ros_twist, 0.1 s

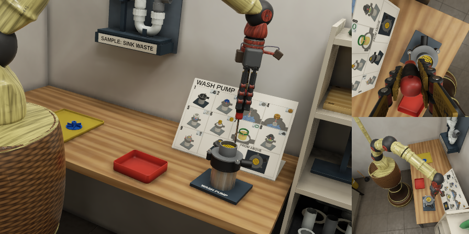R 542 -528 296, 0 1 -100, -94 -33 0, 30. Base. Camera -635 -738 666, 88 32 -36, 38 -92 11

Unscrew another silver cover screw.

twist: {linear: {x: -0.001, y: 0.005, z: 0.004}, angular: {x: -0.03, y: 0.03, z: -2.14}}
gripper: {position: 0.021}
cmd_vel: {linear: {x: 0.000, y: 0.000}, angular: {z: 0.00}}
